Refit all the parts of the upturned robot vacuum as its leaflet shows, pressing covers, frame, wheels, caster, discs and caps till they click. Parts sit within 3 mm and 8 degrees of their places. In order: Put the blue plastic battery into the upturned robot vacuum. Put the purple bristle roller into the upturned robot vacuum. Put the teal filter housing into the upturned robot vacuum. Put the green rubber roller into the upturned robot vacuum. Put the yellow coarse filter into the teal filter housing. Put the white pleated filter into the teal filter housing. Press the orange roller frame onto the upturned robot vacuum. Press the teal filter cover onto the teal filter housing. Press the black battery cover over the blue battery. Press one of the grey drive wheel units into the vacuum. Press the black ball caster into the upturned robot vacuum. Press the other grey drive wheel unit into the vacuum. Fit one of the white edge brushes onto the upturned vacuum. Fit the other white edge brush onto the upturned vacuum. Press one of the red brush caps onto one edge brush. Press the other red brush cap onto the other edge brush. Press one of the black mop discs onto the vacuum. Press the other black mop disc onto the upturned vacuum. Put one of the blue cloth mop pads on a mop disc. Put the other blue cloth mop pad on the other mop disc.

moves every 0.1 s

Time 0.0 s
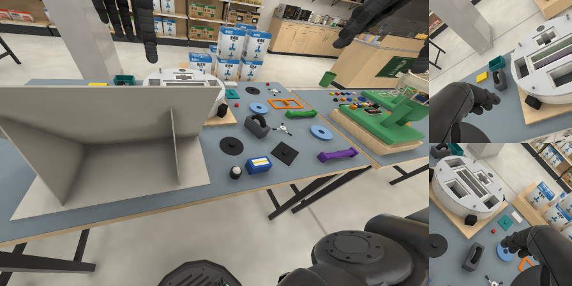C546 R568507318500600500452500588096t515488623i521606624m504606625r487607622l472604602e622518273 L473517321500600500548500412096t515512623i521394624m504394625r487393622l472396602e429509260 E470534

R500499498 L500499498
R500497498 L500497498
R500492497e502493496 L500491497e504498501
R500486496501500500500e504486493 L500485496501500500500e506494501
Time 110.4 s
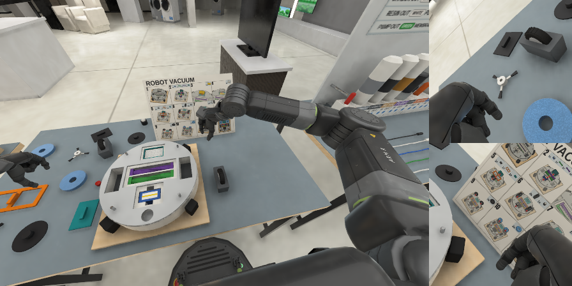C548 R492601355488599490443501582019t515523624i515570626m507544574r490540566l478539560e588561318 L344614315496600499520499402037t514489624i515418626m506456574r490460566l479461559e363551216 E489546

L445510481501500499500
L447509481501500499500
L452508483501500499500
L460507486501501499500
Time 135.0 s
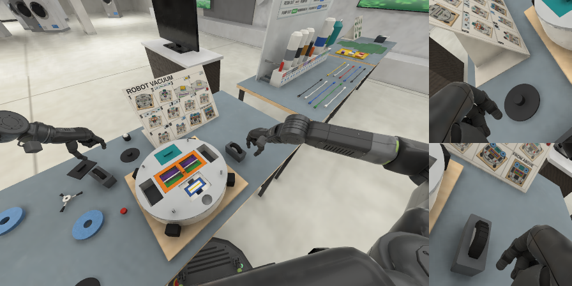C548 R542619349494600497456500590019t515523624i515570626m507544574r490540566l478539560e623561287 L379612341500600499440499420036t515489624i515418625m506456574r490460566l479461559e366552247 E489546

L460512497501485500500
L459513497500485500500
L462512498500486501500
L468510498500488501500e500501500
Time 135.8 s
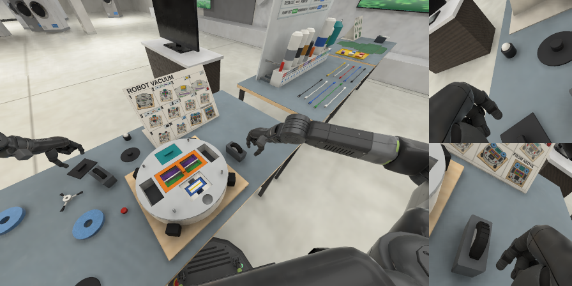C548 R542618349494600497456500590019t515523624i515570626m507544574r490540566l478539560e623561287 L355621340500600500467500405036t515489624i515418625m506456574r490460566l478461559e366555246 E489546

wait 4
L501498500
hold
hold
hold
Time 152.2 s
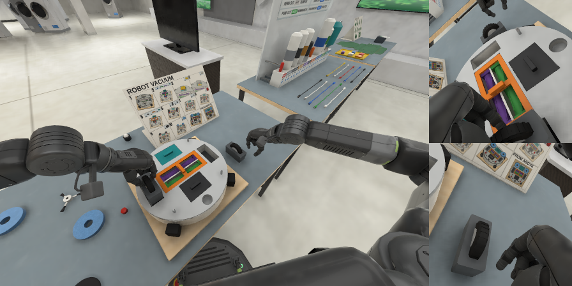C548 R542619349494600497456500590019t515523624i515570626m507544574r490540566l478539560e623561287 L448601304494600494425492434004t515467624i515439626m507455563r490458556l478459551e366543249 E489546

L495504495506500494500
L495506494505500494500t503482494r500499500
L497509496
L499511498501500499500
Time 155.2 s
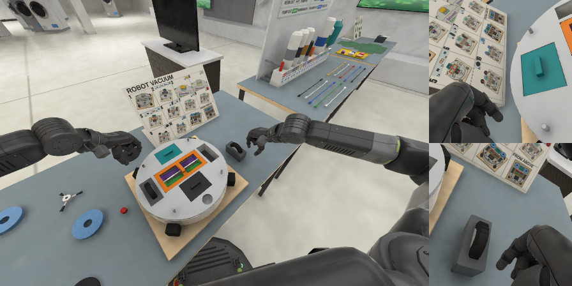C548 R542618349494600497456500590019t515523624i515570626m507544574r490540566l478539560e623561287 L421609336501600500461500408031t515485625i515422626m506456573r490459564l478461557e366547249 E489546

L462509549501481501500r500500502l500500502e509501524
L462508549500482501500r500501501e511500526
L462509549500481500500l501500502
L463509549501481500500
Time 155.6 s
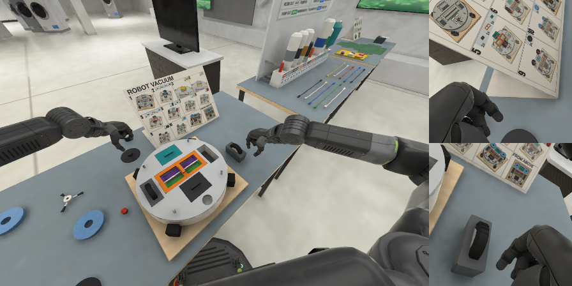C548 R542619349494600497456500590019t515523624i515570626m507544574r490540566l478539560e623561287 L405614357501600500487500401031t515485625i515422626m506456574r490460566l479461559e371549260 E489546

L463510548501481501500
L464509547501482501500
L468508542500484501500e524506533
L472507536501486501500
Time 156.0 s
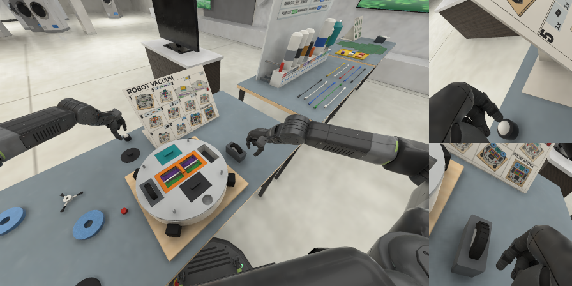C548 R542619349494600497456500590019t515523624i515570626m507544574r490540566l478539560e623561287 L391617375501600499511499401031t515485625i515422626m506456574r490460566l479461559e380552274 E489546

L478507528501489501500
L485507519501492501500
L493505509
hold
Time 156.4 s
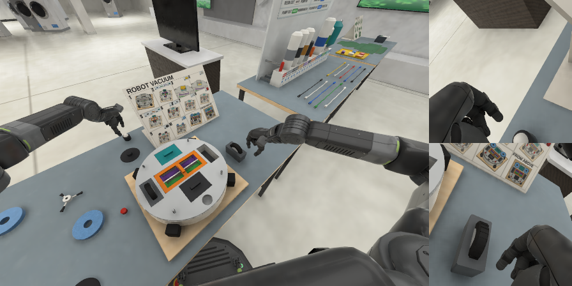C548 R542619349494600497456500590019t515523624i515570626m507544574r490540566l478539560e623561286 L386620382500600500520500402031t515485625i515422626m506456574r490460566l479461559e387555281 E489546

L499499500500499500500
hold
hold
L502509500500501501500
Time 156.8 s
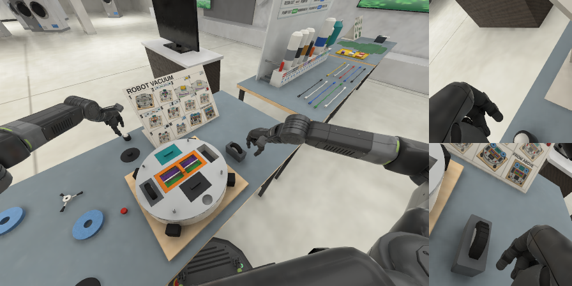C548 R542619349494600497456500590019t515523624i515570626m507544574r490540566l478539560e623561287 L386620383500600500521500402031t515485625i515422626m506456574r490460566l479461559e387555282 E489546

L503518501
L503521500
L500518499t500497500i500503500
L500514499501500500500t500494500i500505500
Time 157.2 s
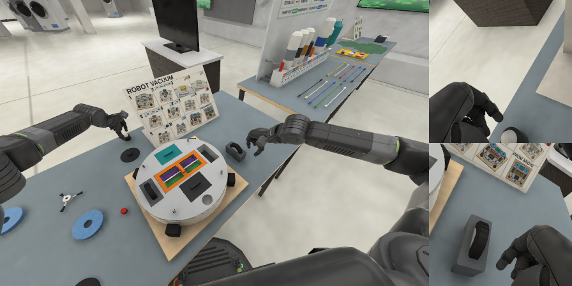C548 R542619349494600497456500590019t515523624i515570626m507544574r490540566l478539560e623561286 L386629383500600499520499402029t515484625i515423626m506456574r490460566l479461559e389559283 E489546

L500510499i500505500
L500505499t500495500i500506500
L500502499t500495500i500506500
Lt500495500i500506500
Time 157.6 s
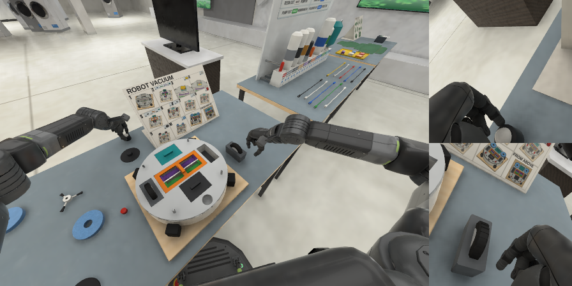C548 R542619349494600497456500590019t515523624i515570626m507544574r490540566l478539560e623561287 L386631383500600500520500402019t515477625i515430626m506456574r490460566l479461559e390561284 E489546

L500499499t500495500i500506500
Lt500498499i500503499
Lt500490497i501510497m500500498r500499499l500500499
Lt501481495i502518495m500500497r500500497l500500497
Lt502476493i503522493m500500497
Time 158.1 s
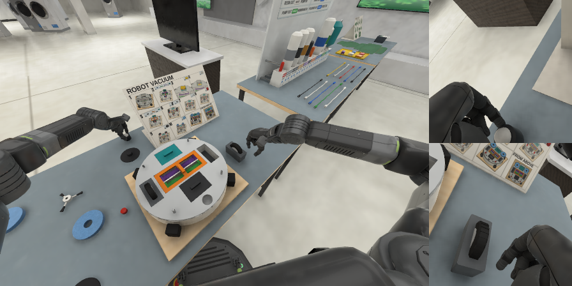C548 R542619349494600497456500590019t515523624i515570626m507544574r490540566l478539560e623561287 L386631383500600500520500402016t515476624i515432625m506456573r490460565l479460558e390561284 E489546

Lm500500497r500500497l501500497
Lt502477493i503523492m500500497r500500497l501499498
Lm500500497r500500497l501499498
L500498498m500500497r500500497l500500498
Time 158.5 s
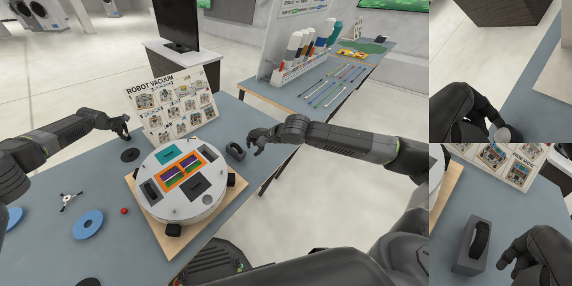C548 R542619349494600497456500590019t515523624i515570626m507544574r490540566l478539560e623561287 L386631383500600500520500402015t515475624i515433625m506456569r491460561l479460555e390561284 E489546

hold
Lm500500497r500499497l500500498
hold
Lm500500497l500499498
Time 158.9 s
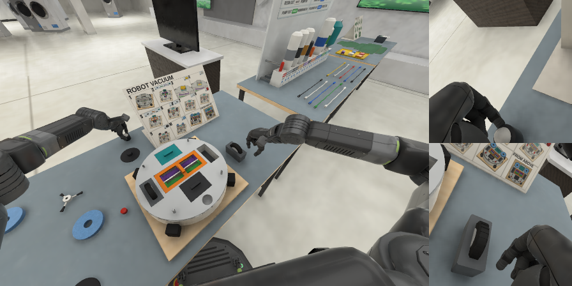C548 R542619349494600497456500590019t515523624i515570626m507544574r490540566l478539560e623561287 L386631383500600500521500402015t515475624i515433625m506456565r491459558l479460553e390561283 E489546

R499497499500497500500 L500493499r499499499
R497493500500492500500 L501483498
R496488501501486500500 L507475489500505500500m500499499r499499499l500499499e487481491
R494486502501481499500 L517475475499513500500e477479479
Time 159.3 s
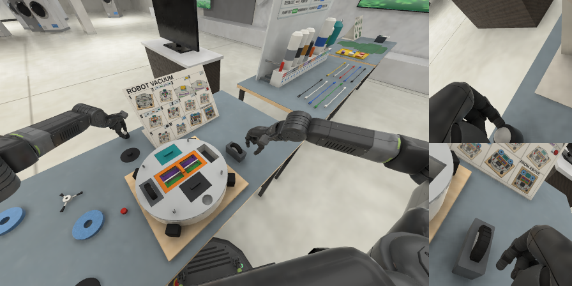C548 R541617349495600497446500584019t515523624i515570626m507544574r490540566l478539560e623560287 L388626381500600500518500402016t515475624i515433625m506456563r490459557l478459551e387557281 E489546

R493486502501478499500 L525478462499519500500
R492490502501475500500 L532480454498523500500r500498499
R492492503501474500500 L537480451498526500500
R492495503501473500500 L540480452498526500500
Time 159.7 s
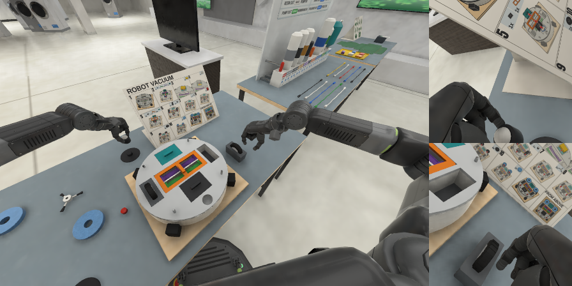C548 R538612351497600496421500561019t515523624i515570626m507544574r490540566l478539560e621559290 L400617364498600499487499401016t515475624i515433625m506455563r490457555l478458551e375551268 E489546

R492496503501473499500 L541479453498526499500e485490474
R492496503501473499500 L542479454497527499500
R492496503501473500500 L543480455497527500500
R492496502501473500500 L545480456498526501500
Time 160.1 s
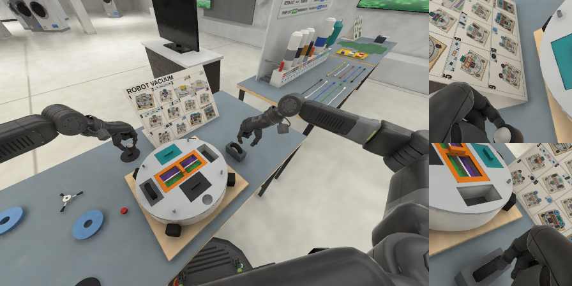C548 R535611352499600497403500526019t515523624i515570626m507544574r490540566l478539560e615561297 L417609345497600497451496413016t515475624i515433625m506455563r490457555l478458551e370548258 E489546

R492497502501473500500 L547481457498526500500
R492496503501474500500e481501519 L548485459498527500500e501494499
R492497503501474500500 L549490459498527501500e504494507
R492496503502473500500 L552495460498528501500e507496514
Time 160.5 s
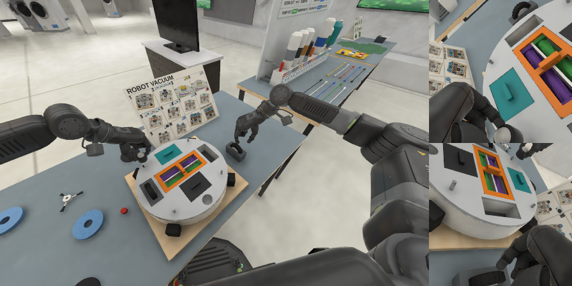C548 R531610354500600498401499487019t515523624i515570626m507544574r490540566l478539560e607562305 L437603328494600497423494437016t515475624i515433625m506455563r490457555l478458551e369546257 E489546

R493497502501474500500 L553498462498527501500
R493497502501474500500 L555499463498527501500
R493496502501476500500 L554498465499527501500
R493497502501478500500 L556500466499528501500
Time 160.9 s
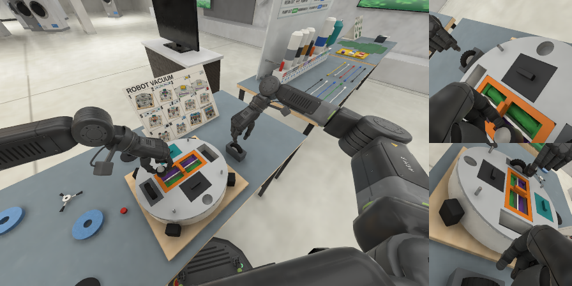C548 R528609355500600499413499451019t515523624i515570626m507544574r490540566l478539560e597563312 L459602312491600498404491472016t515475624i515433625m506455563r490457555l478458551e375545267 E489546

R495499501501483500500 L556500468499527501500e530497540
R496502501501487500500 L556501470499526501500e536497542
R498502500500491500500 L554502473500525501500e541498541
L549504477500522501500e542502537
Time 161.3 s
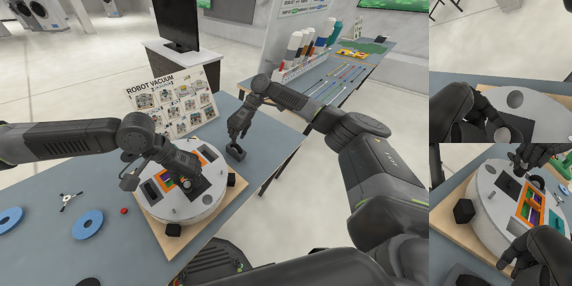C548 R527610356500600500424499434019t515523624i515570626m507544574r490540566l478539560e591564316 L482603300488599501401488510016t515475624i515433625m506455563r490457555l478458551e390544284 E489546

L539505482500518500500e536504528
L528509486500513500500
L516507492500508500500
L506504496
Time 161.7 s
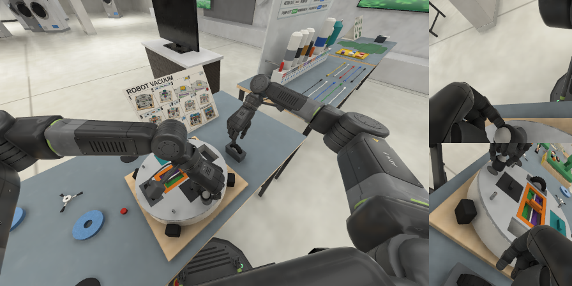C548 R526610356500600499425499434019t515523624i515570626m507544574r490540566l478539560e590564316 L495607295488599503406487530016t515475624i515433625m506455563r490457555l478458551e402546294 E489546

hold
hold
hold
hold
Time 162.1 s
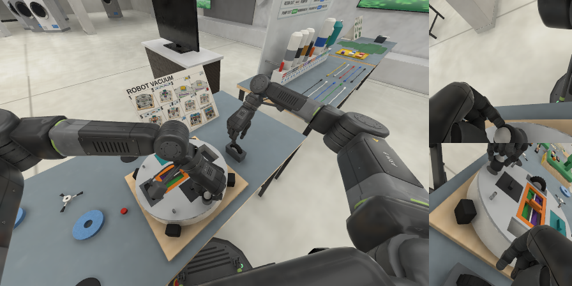C548 R526610356500600499425499434019t515523624i515570626m507544574r490540566l478539560e590564316 L495607294488599503406487531016t515475624i515433625m506455563r490457555l478458551e403546294 E489546

R499508500501500500500 L498502499501500499500
R499517500 L498506498
R499520500 L498507498
R499517500t500503500i500497500 L499505499
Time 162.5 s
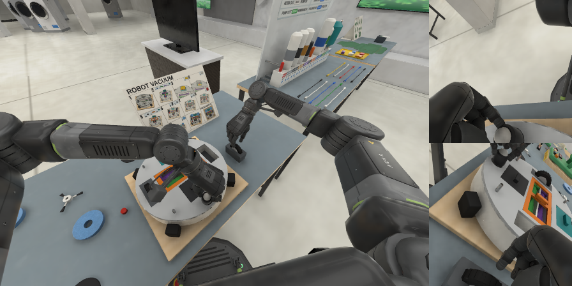C548 R526617356500600500425500434019t515523624i515570626m507544574r490540566l478539560e590566316 L495610294489599504406488531016t515475624i515433625m506455563r490457555l478458551e402548293 E489546

R499514499t500506500i500495500 L501502499
R500510498i500494500 L503501498500500499500
R500505499t500505500i500494500 L501501498499500496500
R500502499t500504500i500494500 L498502499498500493500t501477493i504523492
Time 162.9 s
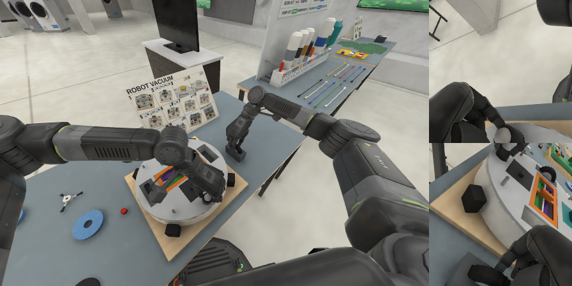C548 R526621356500600500425500434009t515530624i515564626m507544574r490540566l478539560e589569315 L495611294492600503405492531016t515475624i515433625m506455563r490457555l478458551e402550293 E489546

Rt500504500i500496500 L496503500498500492500
Rt500504500i500500499 L496504500498500493500
Rt500501500i501497499 L497504500
Rt501508498i502488497m500500499r500500499l501500499 L498503499499500498500
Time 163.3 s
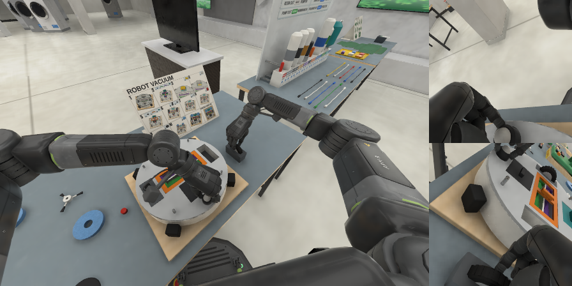C548 R526621356500600500425500434006t515532625i516562626m507544574r490540566l478539560e589569315 L495613294500600501405500531016t514475624i515433625m506455563r490457555l478458551e397555290 E489546

Rt501516494i503480493m500500497r500500497l501500497
Rt502522491i504476490 L500500499
Ri504477491m500500497r500500497l501500497
Rt502523491m500500497r500500497l501500497
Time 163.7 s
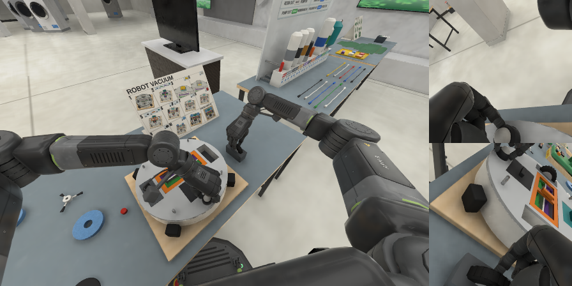C548 R526621356500600500425500434004t515533624i516560625m507544571r490540563l479539556e589569315 L495613294501600500405501531016t514475624i515433625m506455563r490457555l478458551e397556290 E489546

Rm500500497r500500497
Rm500500497r500500497l500500498
R499498499m500500497r500500497l500500498
L499499498
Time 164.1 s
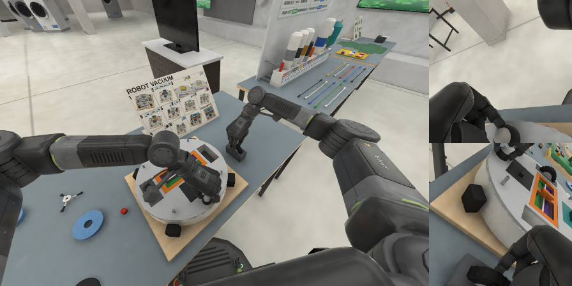C548 R526621356500600500425500434004t515533624i516560626m507544567r490540559l479539553e589569315 L495613294501600500405501531016t514475624i515433625m506455563r490457555l478458551e397556290 E489546

Rt503522492m500500497r500501498l500501498
L499500499
Rm500500497r500501498
R499498498 L499499499
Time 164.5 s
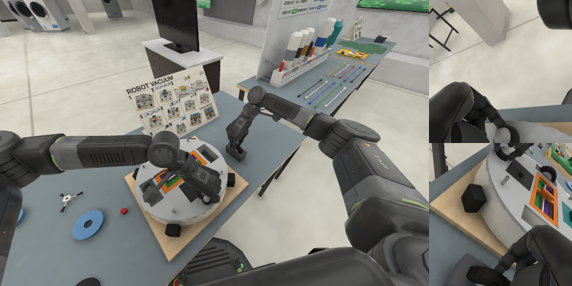C548 R526621356500600500425500434004t515533624i516560626m507545564r491541557l479540552e589569315 L495613294501600500405501531016t514475624i515433625m506455563r490457555l478458551e397556290 E489546

Rm500501498r499501499l500501499 L499499499t501488497i502512497
L499500499t501500500i500501500
Lt500501500i500499500
Rr500502499l500501500 Lt500501500i500499500
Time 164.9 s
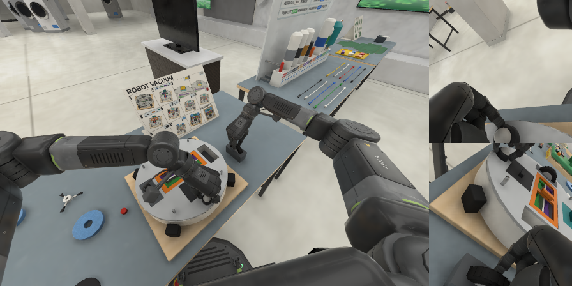C548 R526621356500600500425500434005t515533624i516560626m507546563r490541556l478541551e589569315 L495613294501600500405501531019t515477624i515431625m506455563r490457555l478458551e397556290 E489546

L499493499t500502500i500498500
L499481499t500503500i500498500
L496477500t500505500i500495500m500501504r500502504l500501503
L490485502t500503500m500500506e493490495
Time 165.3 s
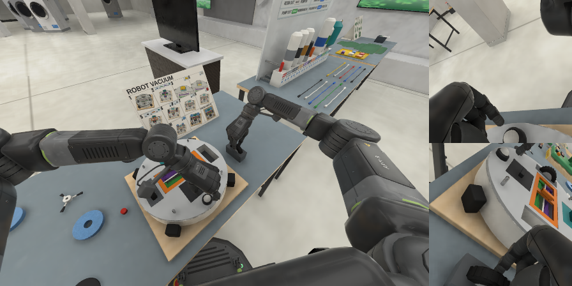C548 R526621356500600500425500434005t515533624i516560626m507546563r490543556l478542551e589569315 L493607295501600500405501531024t514481624i515427625m506456565r490458557l478459552e396553289 E489546

L485495504m500500506r500502507l501502506
L483500505m500500506r500500504l500501503
L487503503t501500500m500501505r500500504l500500503
L493505501m500501504r500500502l500500502
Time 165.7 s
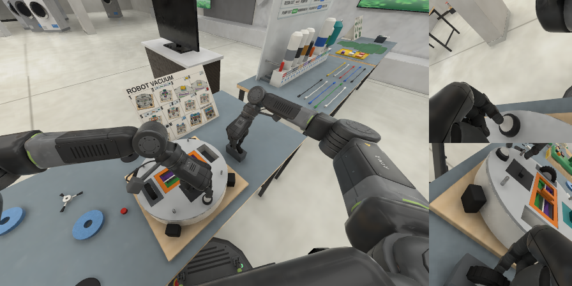C548 R526621356500600500425500434005t515533624i516560626m507546563r490543556l478542551e590569315 L488607297501600500405501531025t515481624i515425625m506456573r490459563l478460557e392553286 E489546

L498505500r500500502
L500504499r500500502
L500504499l501500501
Lr500501501
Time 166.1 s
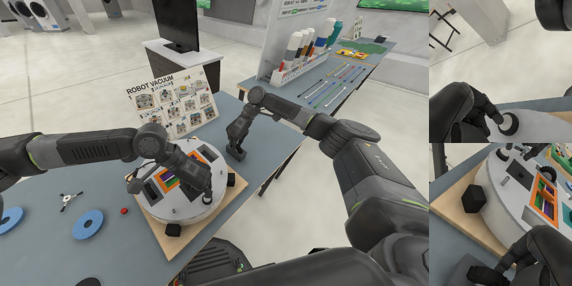C548 R526621356500600500425500434005t515533624i516560626m507546563r490543556l478542551e589569316 L488608297502600500405501531025t515481624i515426625m506457574r490459565l479460558e391554286 E489546

L499502499i500499500r500501501
L499499499l500501501
L499497499
hold
hold
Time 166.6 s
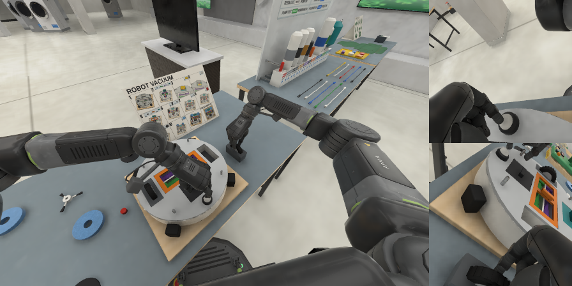C548 R526621356500600500425500434005t515533624i516560626m507546563r490543556l478542551e589569315 L488608297501600500405501531025t515481624i515425625m506457574r490460566l479461560e391553286 E489546

L500499498
hold
R499493499e500494502 L498494499501499500500
R499484499 L495485499501497500500
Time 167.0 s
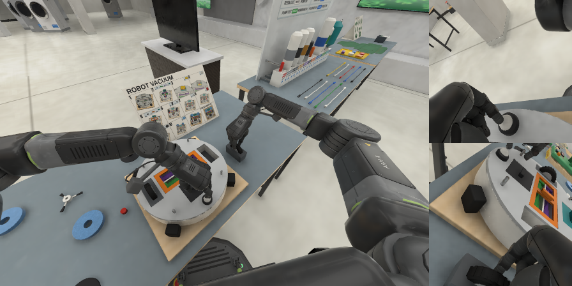C548 R526620356500600500425500434005t515533624i516560626m507546563r490543556l478542551e589568315 L488607297501600500405501531025t515481624i515425625m506457574r490460566l478461560e391553285 E489546

R495474497 L485481499500492500500t500497500i500502500
R486466493499500500500 L472484499500484500500t500493499i501506499m500500499r500500498l500500499e473487473
R477460490498500501500 L460490500500478500500t500498500i500502500m499500500r500500499l501500500e465489461
R470456487498500502500 L453494501500474500500t500502500i500499500r500500501e461493451
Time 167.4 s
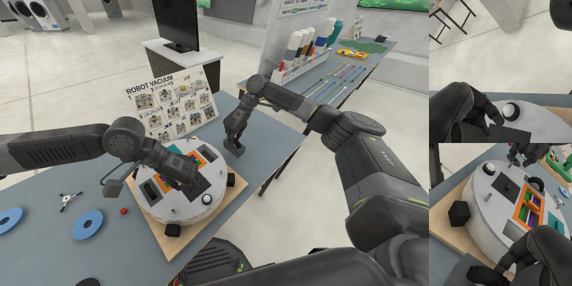C548 R521607354499600499425499434005t515533624i516560626m507546563r490543556l478542551e588563317 L477601297500600501401500510019t515477624i515429625m506457573r490460565l479461559e380548275 E489546

R465461485497500502500 L450496501500472500500m500500501r500500501l500500501e463496445
R460470483496500502500 L451496501500472500500e468498443
R459482482496500502500 L451497501500472500500e474500442
R461490484496500503500 L451498502500472500500
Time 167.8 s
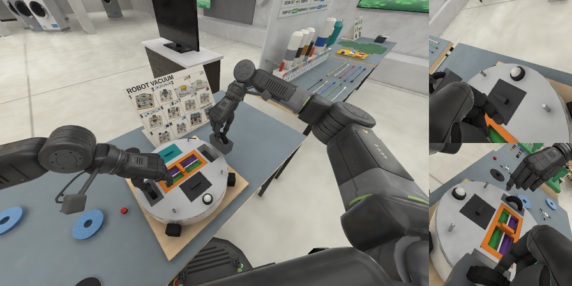C548 R505595348496600494425493434005t515533624i516560626m507546563r490543556l478542551e581559321 L457599298501600501405501470024t515480624i515426625m506457574r490460566l478461560e367547252 E489546

R468498486 L451499501500471501500
R476503489498500502500 L451499501500472501500
R486503493 L452502501500472500500
R495501497 L452507502500472500500
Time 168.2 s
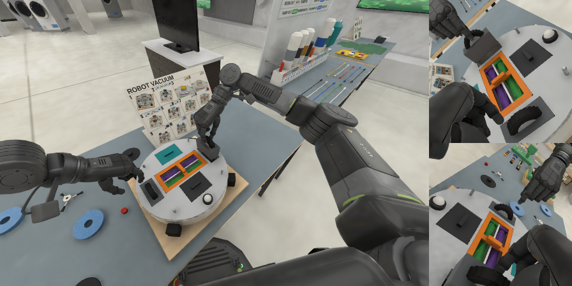C548 R494596343494599491425489435005t515533624i516560626m507546563r490543556l478542551e575561323 L436600299501600501426501433024t515480624i515426625m506457574r490460566l478461560e362549228 E489546

L452511502500472501500
L451513502500472501500
L451513501500472501500
L452513501500472501500
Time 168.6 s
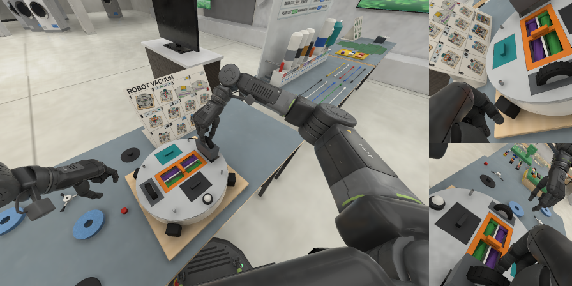C548 R494596344494599491425489435005t515533624i516560626m507546563r490543556l478542551e575561323 L414606301500600501459501409024t515480624i515426625m506457574r490460566l478461560e363551212 E489546

L452513501500472500500
L452513501500472500500
L452513501500471501500
L453513502500472501500
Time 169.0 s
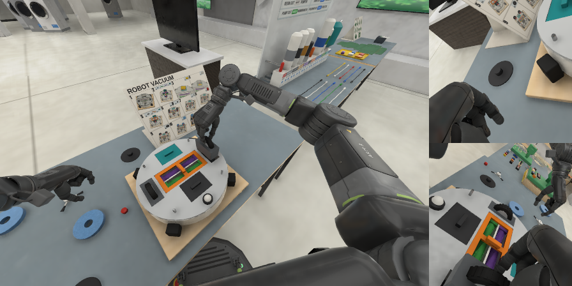C548 R494596344494599491425489435005t515533624i516560626m507546563r490543556l478542551e575562323 L394612302500600501499501400024t515480624i515426625m506457574r490460566l478461560e364551205 E489546

Rt504523492 L452513502500472501500
L451513502500472500500
L455512502500473500500
L460511502500476501500
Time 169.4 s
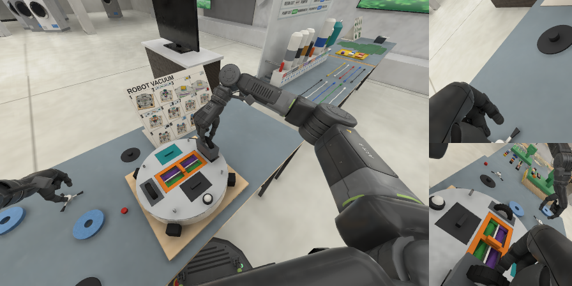C548 R494596344494599491425489435005t516533624i516560626m507546563r490543556l478542551e575562323 L373618303501600500539500408024t515480624i515426625m506457574r490460566l478461560e364551205 E489546

L468511501500481501500
L476510500500486501500
L485508500500490501500
hold
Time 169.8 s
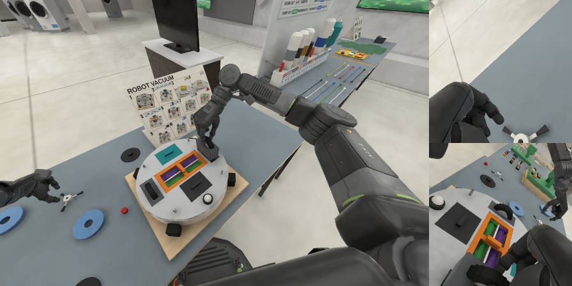C548 R494596344494599491425489435005t517533624i516560626m507546563r490543556l478542551e575562323 L362622303500600500558500419024t515480624i515426625m506457574r490460566l478461560e364552208 E489546

hold
hold
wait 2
L502498500
R502499499
